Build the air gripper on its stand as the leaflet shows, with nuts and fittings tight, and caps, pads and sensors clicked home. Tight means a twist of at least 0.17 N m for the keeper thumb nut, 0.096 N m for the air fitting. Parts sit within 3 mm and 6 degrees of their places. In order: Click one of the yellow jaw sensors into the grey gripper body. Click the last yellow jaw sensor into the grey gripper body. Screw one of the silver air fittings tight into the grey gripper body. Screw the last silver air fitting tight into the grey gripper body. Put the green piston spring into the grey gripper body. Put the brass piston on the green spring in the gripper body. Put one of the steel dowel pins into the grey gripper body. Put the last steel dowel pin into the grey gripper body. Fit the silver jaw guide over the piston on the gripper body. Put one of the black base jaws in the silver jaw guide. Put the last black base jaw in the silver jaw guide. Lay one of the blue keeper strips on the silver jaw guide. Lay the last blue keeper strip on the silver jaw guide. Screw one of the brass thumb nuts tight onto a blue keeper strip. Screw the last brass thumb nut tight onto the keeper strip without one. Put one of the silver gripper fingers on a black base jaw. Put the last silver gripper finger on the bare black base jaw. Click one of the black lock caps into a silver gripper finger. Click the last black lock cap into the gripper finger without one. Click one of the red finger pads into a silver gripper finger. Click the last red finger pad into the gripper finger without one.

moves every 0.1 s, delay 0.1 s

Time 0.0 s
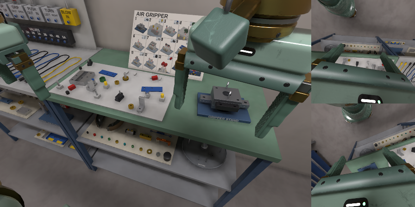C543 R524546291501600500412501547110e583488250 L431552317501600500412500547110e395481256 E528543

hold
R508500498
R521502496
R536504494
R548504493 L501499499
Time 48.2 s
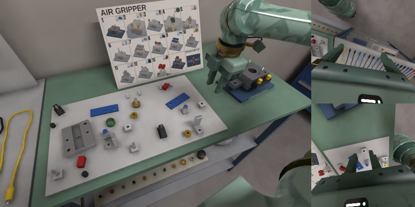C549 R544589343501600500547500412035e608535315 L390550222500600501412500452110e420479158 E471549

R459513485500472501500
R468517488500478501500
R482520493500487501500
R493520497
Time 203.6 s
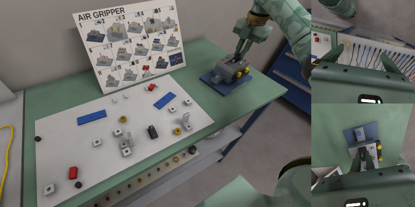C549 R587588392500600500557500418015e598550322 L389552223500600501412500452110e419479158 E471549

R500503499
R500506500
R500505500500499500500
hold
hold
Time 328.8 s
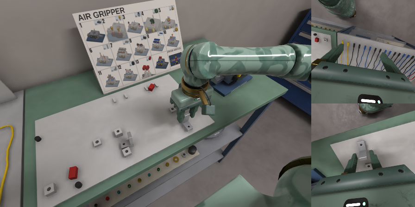C549 R526605326500600500411500454029e598550322 L389552223500600501412500452110e419479158 E471549

hold
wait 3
R501498500
R503488502500498500500
R507477506500494500500
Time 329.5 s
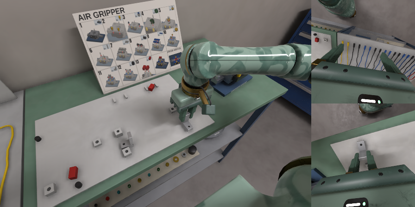C549 R526603326500600500412500453021e599549322 L389552223500600501412500452110e419479158 E471549

R517474518500486500500
R527476530500477500500
R533478536501472500500
R534479537501471499500
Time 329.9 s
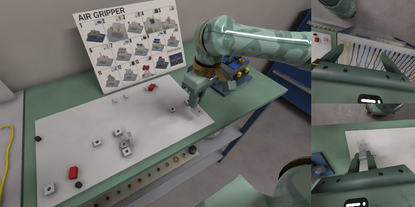C549 R536593337499600500429499429021e606544317 L389552223500600501412500452110e419479158 E471549

R534479537501471499500
R534479537501471500500
R535480537501471500500
R535480538501471499500
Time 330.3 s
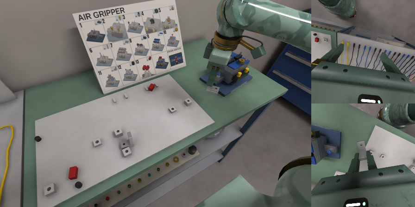C549 R551584353499600499465499406021e610541313 L389552223500600501412501452110e419479158 E471549

R534480538501471499500
R534480537502471499500
R534480537502471499500
R534480537501471499500
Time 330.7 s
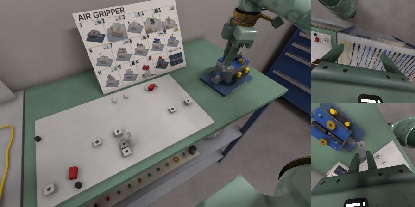C549 R566576370500600499508500400021e609540315 L389552223500600501412501452110e419479158 E471549

R534480538501471499500
R533481538502472500500
R530489534502474499500e481497515
R524499527502478499500e483499513
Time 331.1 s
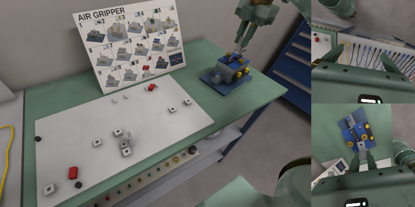C549 R580569385499600499547500412021e601539321 L389552223500600501412500452110e419479158 E471549

R515509517502487499500e490504508
R506515507501495499500
R501511502
hold
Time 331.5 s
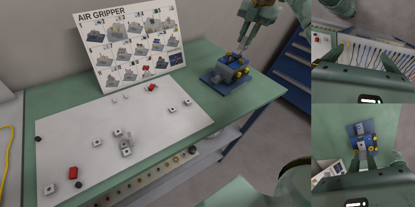C549 R584573390500600500558500418021e599542323 L389552223500600501412500452110e419479158 E471549

hold
hold
hold
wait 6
R499505499
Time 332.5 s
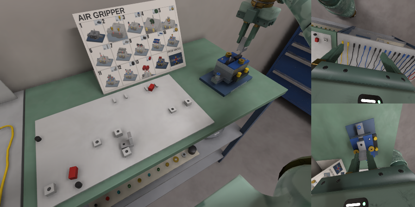C549 R584573390500600500557500418021e599542323 L389552223500600501412500452110e419479158 E471549

R498510499500499500500
R499510499
R500507499
R500503499
